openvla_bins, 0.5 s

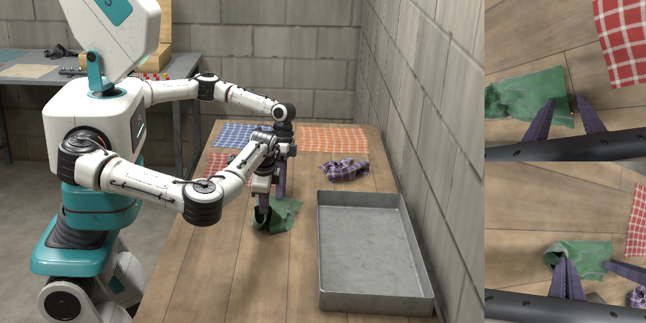R 64 133 1658, 4 69 72, 18 -71 68, 2. L 122 102 1848, -3 99 16, 20 -15 97, 48. Base. Camera 876, 0 -91 -41

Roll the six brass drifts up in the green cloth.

128 128 128 128 128 128 1 127 133 128 132 128 128 96 128 128 128
